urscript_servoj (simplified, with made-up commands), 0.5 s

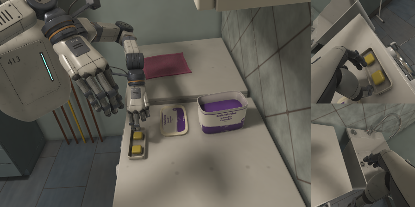R joints 115 13 -80 94 -102 98 -101, 441 38 376, 0 0 -100, 100 0 0, 96, tips 15 -12 123, 21 106 124, 4 106 125, -13 107 122, -28 104 102. L joints -40 62 20 137 68 -55 -16, 286 218 80, -1 1 -100, -70 71 1, 44, tips 15 -17 124, 24 -76 125, 7 -76 125, -10 -40 66, -21 -39 60. Torso joints 640. Camera 876 -173 690, -61 51 -61, 70 71 -11
right: servoj([2.0008, 0.2293, -1.3975, 1.6436, -1.7727, 1.7070, -1.7583])
right: rq_move(0)
right: set_thumb([0.015, -0.012, 0.123])
right: set_index([0.021, 0.106, 0.124])
right: set_middle([0.004, 0.106, 0.125])
right: set_ring([-0.013, 0.107, 0.122])
right: set_little([-0.028, 0.104, 0.102])
left: servoj([-0.7009, 1.0904, 0.3424, 2.3877, 1.1867, -0.9541, -0.2779])
left: rq_move(139)
left: set_thumb([0.015, -0.017, 0.124])
left: set_index([0.024, -0.076, 0.125])
left: set_middle([0.007, -0.076, 0.125])
left: set_ring([-0.010, -0.040, 0.066])
left: set_little([-0.021, -0.039, 0.060])
set_torso([0.640])

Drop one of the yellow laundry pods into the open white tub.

left: servoj([-0.6306, 1.0725, 0.1629, 2.3510, 1.0651, -0.8922, -0.2427])
